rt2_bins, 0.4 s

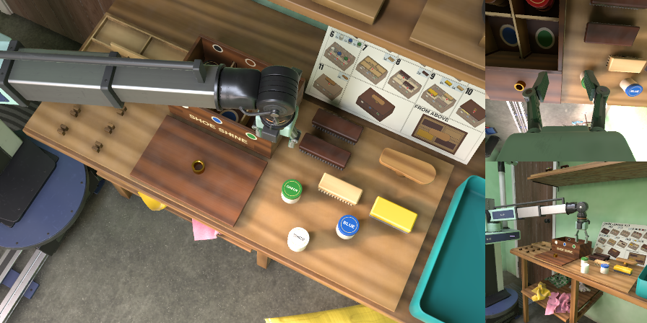R 809 277 147, -1 7 -100, 99 12 0, 60. Base. Camera 988 -167 1236, -18 31 -93, 89 46 -2

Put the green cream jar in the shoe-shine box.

0 167 95 96 118 126 184 95 128 128 128
